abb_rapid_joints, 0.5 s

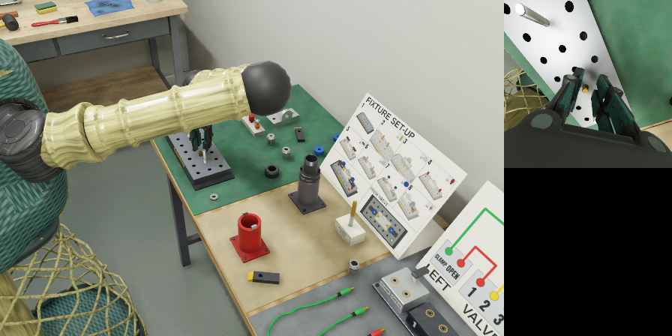R joints 110 44 52 122 90 63 -130, 604 -167 919, 0 0 -100, 38 -92 0, 25. Torso joints 708. Camera -216 -1115 1894, 57 50 -66, 66 -75 0
MoveAbsJ [110.2,44.4,52.1,122.4,90.4,62.7,-129.5], vmax, fine, tool0;
g_MoveTo 25.1;
Set_torso [708.1];

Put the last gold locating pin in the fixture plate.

MoveAbsJ [111.0,39.5,55.9,112.5,98.5,65.8,-136.3], vmax, fine, tool0;
g_MoveTo 29.7;
